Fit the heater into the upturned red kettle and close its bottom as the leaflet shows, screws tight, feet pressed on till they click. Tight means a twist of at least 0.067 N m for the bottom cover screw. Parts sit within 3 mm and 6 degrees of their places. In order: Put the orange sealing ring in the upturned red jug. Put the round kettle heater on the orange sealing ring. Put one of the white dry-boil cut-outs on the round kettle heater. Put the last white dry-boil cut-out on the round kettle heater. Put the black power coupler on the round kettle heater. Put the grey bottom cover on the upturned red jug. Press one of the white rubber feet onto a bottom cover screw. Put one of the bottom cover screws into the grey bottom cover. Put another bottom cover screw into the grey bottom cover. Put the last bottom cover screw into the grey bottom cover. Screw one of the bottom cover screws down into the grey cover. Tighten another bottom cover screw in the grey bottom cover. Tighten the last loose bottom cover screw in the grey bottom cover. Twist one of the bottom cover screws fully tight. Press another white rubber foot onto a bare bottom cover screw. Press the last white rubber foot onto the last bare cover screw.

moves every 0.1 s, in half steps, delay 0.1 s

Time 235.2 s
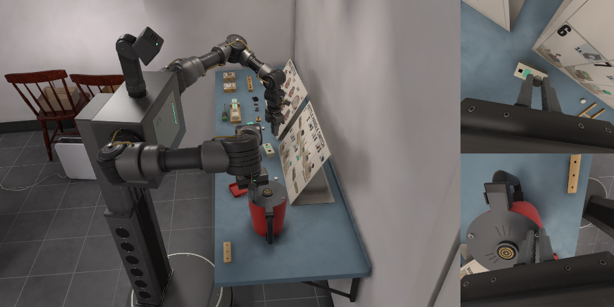C537 R499756518500600500402500482008e493660463 L531774649500600500542500409016e487673677

R499502497500514500500
R499504497499512502500
R499502497499512502500
R499502497500514500500
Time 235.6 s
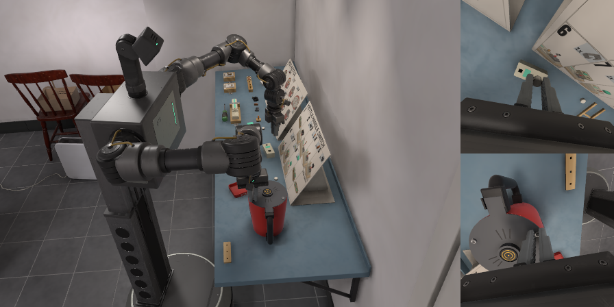C537 R499757518499600500401500490008e493661463 L531774649500600500542500409016e487673677

R499502497500514500500
R499502497500514500500
R500502500500514500500
R500502500500512500500
